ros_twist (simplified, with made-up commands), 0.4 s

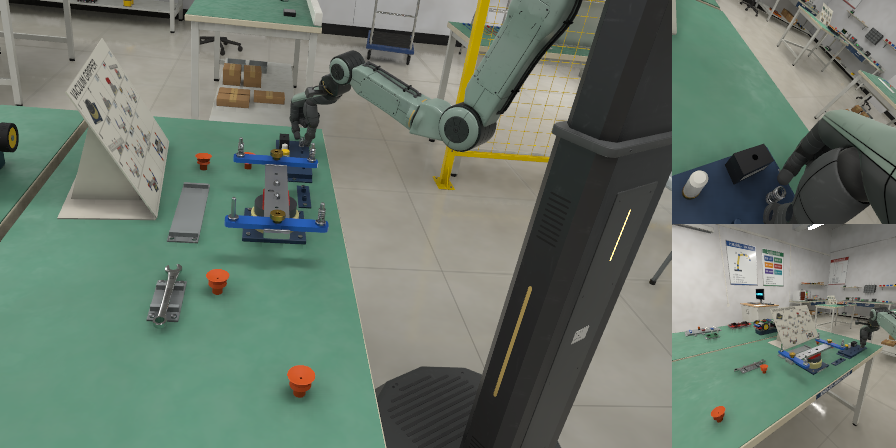R 655 152 844, 4 0 -100, 100 4 4, 13, tips 19 34 149, 21 79 150, 8 52 89, -13 48 79. Base. Camera -626 1004 1432, 69 -54 -48, -56 -82 11

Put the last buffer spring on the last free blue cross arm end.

twist: {linear: {x: 0.000, y: 0.000, z: 0.000}, angular: {x: 0.00, y: 0.00, z: 0.00}}
gripper: {position: 0.004}
thumb: {thumb_x: 0.000, thumb_y: 0.015, thumb_z: 0.000}
index: {index_x: 0.002, index_y: -0.011, index_z: 0.000}
middle: {middle_x: 0.000, middle_y: 0.000, middle_z: 0.000}
ring: {ring_x: 0.000, ring_y: 0.000, ring_z: 0.000}
cmd_vel: {linear: {x: 0.000, y: 0.000}, angular: {z: 0.000}}
